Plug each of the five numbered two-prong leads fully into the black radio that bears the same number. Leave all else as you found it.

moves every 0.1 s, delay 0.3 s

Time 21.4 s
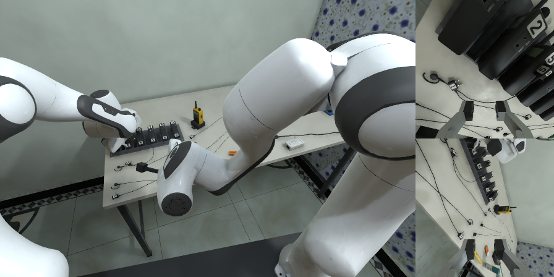C543 R463643371476548584518417553027e555534313 L405669423508599514545484588030e393551323

L498504494505517503500e498498498
L500505493505518503500
L499505493504517503500
L499506493504517503500
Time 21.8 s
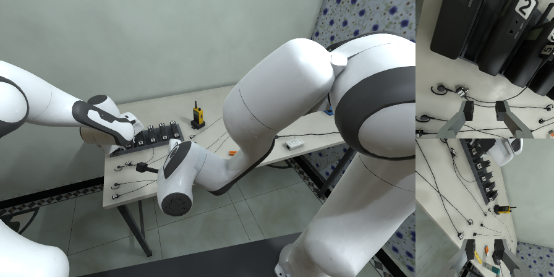C543 R463643371476548584518417553027e555534313 L404671420508598519570481569030e391550321

L500506494504517504500
L499506494504517504500
L498506494505517504500
L499506494505517505500
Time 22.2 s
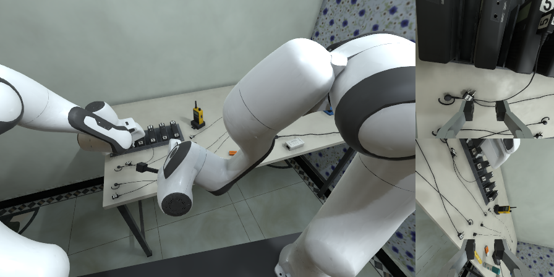C543 R463643371476548584518417553027e555534313 L404674417508597523587482545030e389550321

L500506495504517505500
L500507496504517505500
L498508496505517505500
L500508496505517505500
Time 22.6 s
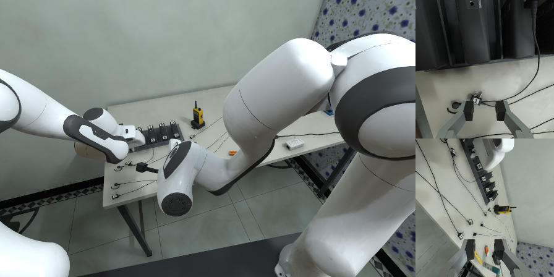C543 R463643371476548584518417553027e555534313 L404676414508596528597487519030e387551321

L501508497504517505500
L500507498504515505500
L499505499503511504500
L500504500502507502500
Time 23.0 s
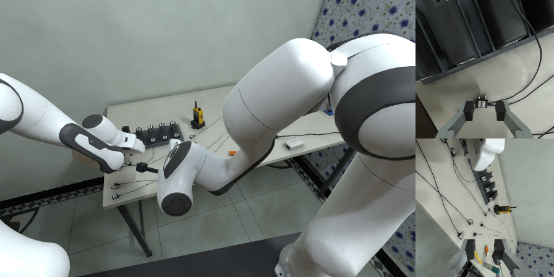C543 R463643371476548584518417553027e555534313 L403679413508594532599494491030e386552322

hold
L500501500500500500500
hold
hold
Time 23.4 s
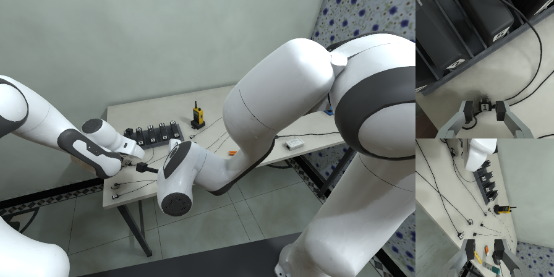C543 R463643371476548584518417553027e555534313 L403681412509593535597500476030e386554324

L499505498500499500500
L499510497
L499514497500499500500
L499514499
L500512500500499500500
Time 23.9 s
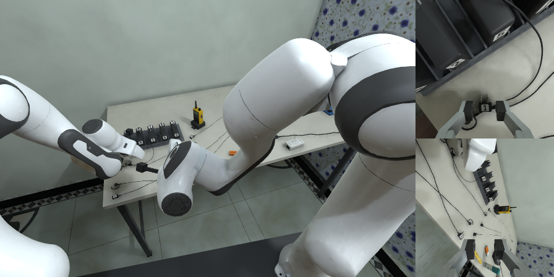C543 R463643371476548584518417553027e555534313 L403682412508593535597500477030e386554325

L500507502
L501503501
hold
L500500500
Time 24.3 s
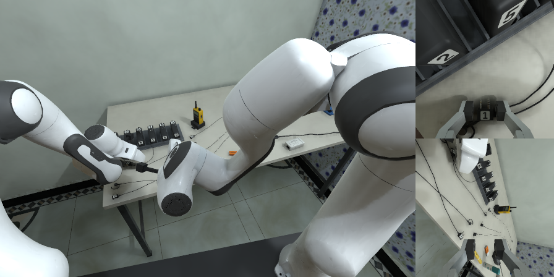C543 R463643371476548584518417553027e555534313 L403688411508593535598500478030e388558328

L500500501500500500470
hold
hold
L499501500
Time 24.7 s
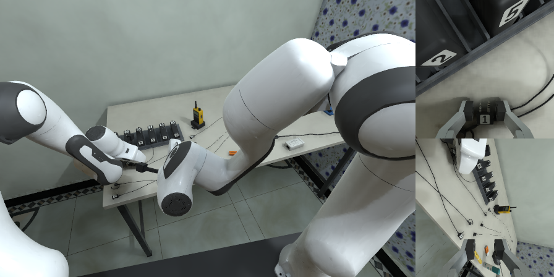C543 R463643371476548584518417553027e555534313 L403689412508593535598500478030e389558329

hold
L500500500
hold
hold
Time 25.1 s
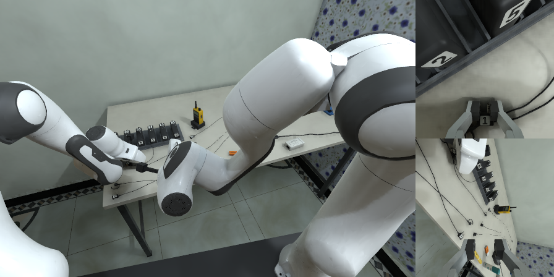C543 R463643371476548584518417553027e555534313 L403689412508593535598500478014e389558329

L499489499496500502500
L496476498492501503500e489482480
L488463496488501504500
R499500501 L481457492483501505500
R491499503 L472455488482502506500
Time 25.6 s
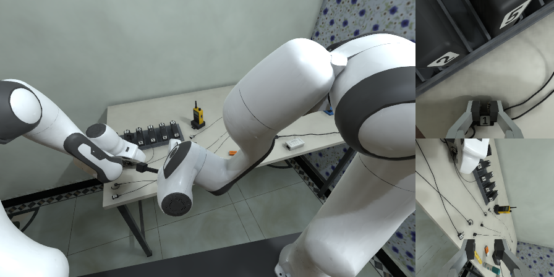C543 R463643371476548584518417553027e555534313 L403688411507594533598500478014e388557328

R481498506 L468458485481502506500
R468496510 L464463483481502505500
R460495513 L469465482481502505500
R456496515 L494470485481501506500
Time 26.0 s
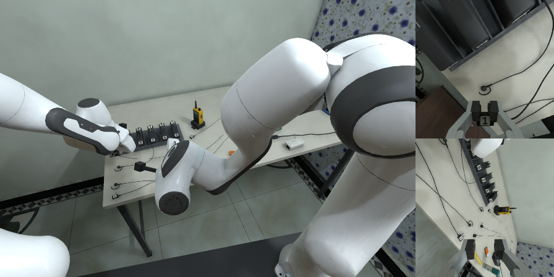C543 R461642372476548584518417553027e554534314 L393668407499600509597503475014e383546314

R457497516 L523476491481501506500
R458498518 L542486498481502507500
R458499519 L549494503481502506500
R459501522 L553499507480502505500
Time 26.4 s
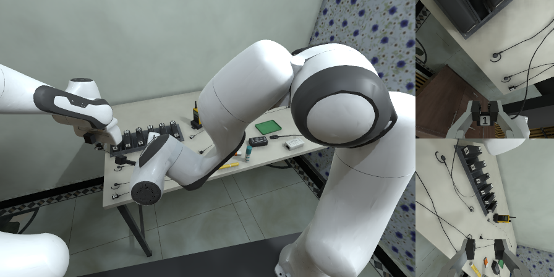C543 R445641377477549584518417553027e546539323 L385655401494599485596502472014e386541307

R463503524 L552499507481502505500
R473506522 L542500506485502504500
R484507518 L530501504489501503500
R493503510 L516501502
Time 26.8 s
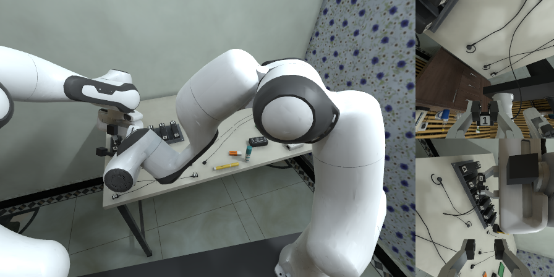C543 R427640386477549584518417553027e535548331 L405651402485590459595501469014e389549319

R498501503 L505502501498500501500
hold
hold
L501500500
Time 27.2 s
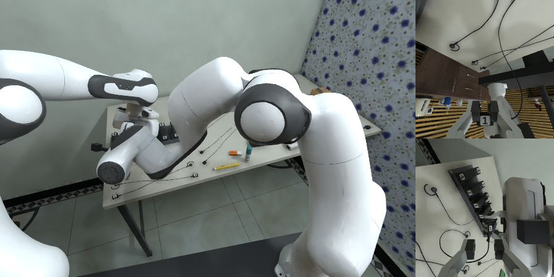C543 R418643393477549584518417553027e529555336 L418651403481581445595500467014e393558330

hold
L501500501
L501500501
R500500501
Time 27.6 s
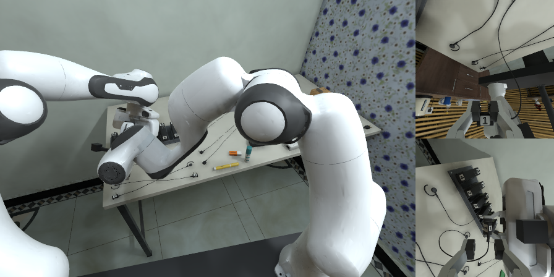C543 R418643393476548584518417553027e529555336 L418651404481581444595500468014e393559330

hold
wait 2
R500501508
R499503515
R499504518500500501500
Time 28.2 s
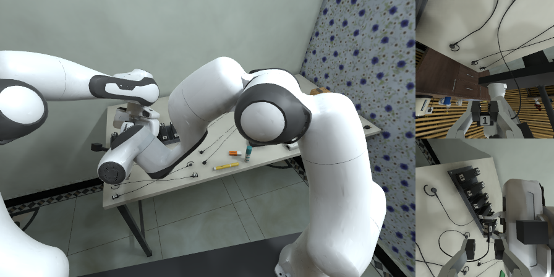C543 R418643393476548584518417553027e529555336 L419650404481581444595500468014e394559330

R498504514
R498504510
R498505507500500500474
R498507501
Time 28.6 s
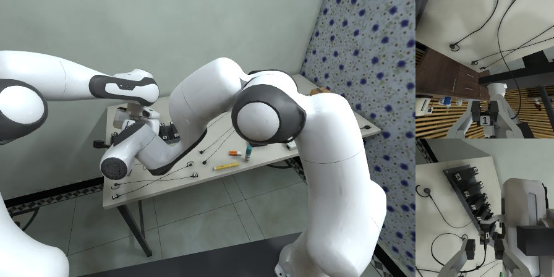C543 R418644398476548584519417553027e528557339 L419651404481581444595500468014e394559330

R498508497
R498505496
hold
hold
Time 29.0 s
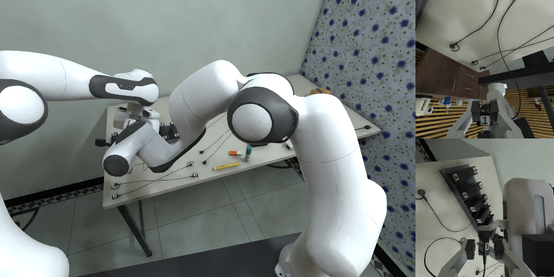C543 R417646402476548584519417553027e527559340 L419651404481581444595500468014e394559330

hold
hold
hold
L500499499500500500517
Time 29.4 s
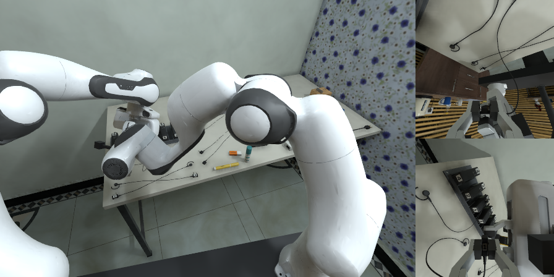C543 R416647400475548584519417553008e526560340 L419651404481581445595500468014e394559331

hold
hold
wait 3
R503497496499501501500 L499496503501499500500
R508492488497502504500 L498489508504497500500
